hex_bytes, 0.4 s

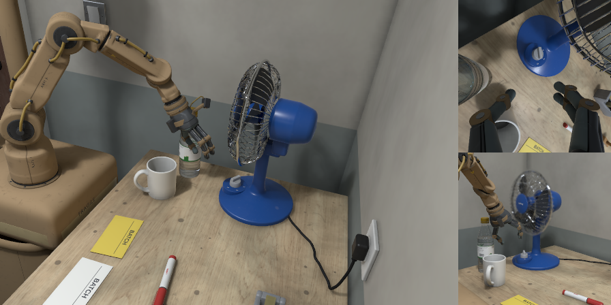R -26 509 820, 50 86 -9, 54 -40 -74, 56, tips 0 -36 122, 10 34 123, -10 35 123. Camera 651, 5 52 85, 100 -9 0

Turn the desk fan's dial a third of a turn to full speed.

done
